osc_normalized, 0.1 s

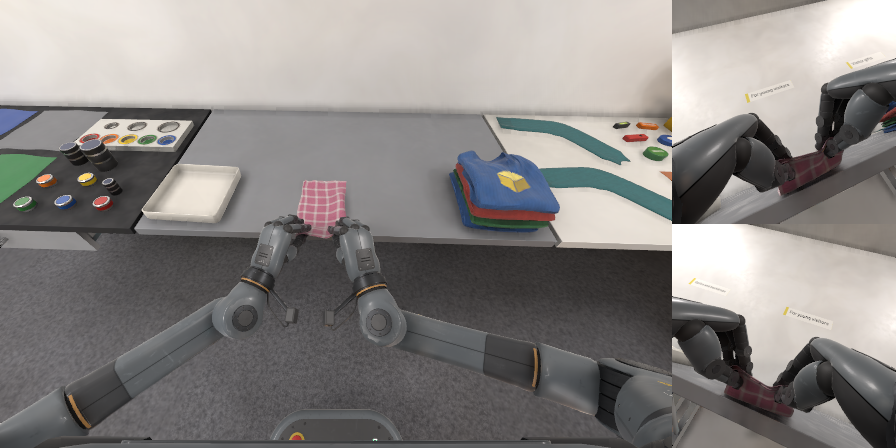R 500 3 824, 80 37 -46, 51 -3 86, 0, tips 15 39 124, 24 50 125, 6 51 126, -13 47 121. L 507 73 821, 77 -44 -46, -50 3 -86, 0, tips 17 -36 124, 24 -51 125, 6 -52 127, -13 -48 121. Base. Head 0 50. Camera 127 0 1294, 64 0 -77, 0 -100 0

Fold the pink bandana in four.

[0.028, -0.002, 0.039, 0.006, 0.075, -0.002, 1.00, 0.000, 0.000, 0.000, 0.000, 0.000, 0.000, 0.000, 0.000, 0.000, 0.000, 0.000, 0.000, 0.020, -0.001, 0.044, 0.002, 0.074, 0.003, 1.00, 0.000, 0.000, 0.000, 0.000, 0.000, 0.000, 0.000, 0.000, 0.000, 0.000, 0.000, 0.000, 0.000, 0.000, 0.000, 0.000, 0.000]
